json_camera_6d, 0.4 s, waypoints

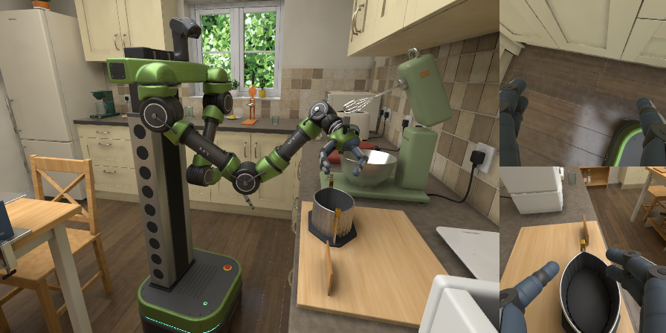R 249 7 706, -28 74 -61, -96 -16 24, 56, tips 0 -37 145, 12 36 146, -12 35 147. L 15 200 1598, 56 71 44, 0 53 -85, 126, tips 0 75 145, 12 -74 147, -12 -74 147. Base. Camera 1307, 1 -95 -33
{"right": {"position": [0.249, 0.007, 0.706], "rotation": [-0.081, -0.654, -0.752, -0.958, -0.157, 0.240], "gripper": 0.056, "thumb": [0.000, -0.037, 0.145], "index": [0.012, 0.036, 0.146], "middle": [-0.012, 0.035, 0.147]}, "left": {"position": [0.015, 0.200, 1.598], "rotation": [0.831, -0.470, -0.298, -0.003, 0.531, -0.848], "gripper": 0.126, "thumb": [0.000, 0.075, 0.145], "index": [0.012, -0.074, 0.147], "middle": [-0.012, -0.074, 0.147]}, "base": [0.000, 0.000, 0.000]}

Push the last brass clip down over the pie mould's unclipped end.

{"done": true}
